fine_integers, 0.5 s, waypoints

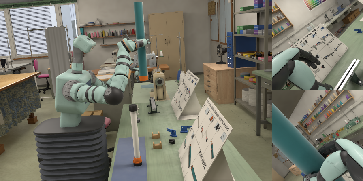R 472 -69 529, -6 100 0, 100 6 0, 44, tips 12 9 104, 17 65 105, 3 66 105. L 464 346 229, 14 -32 -94, -90 36 -26, 50, tips 13 -7 105, 18 -71 106, 4 -70 105. Base. Camera 449 -1723 599, -2 98 -21, 100 0 -8
47231,-6881,52930,-11684,-12412,-11654,4354,1246,933,10441,1705,6515,10540,314,6580,10535,46353,34614,22872,16602,-25395,5453,5046,1303,-745,10489,1769,-7053,10572,359,-7047,10538,0,0,0

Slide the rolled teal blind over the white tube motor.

47192,-7206,52968,-11661,-12391,-11675,2880,1568,3535,9938,1683,4853,10199,357,5612,10303,46313,34371,22980,16614,-25422,5423,5108,1308,-752,10491,1766,-7072,10572,354,-7037,10540,-1396,-10975,2
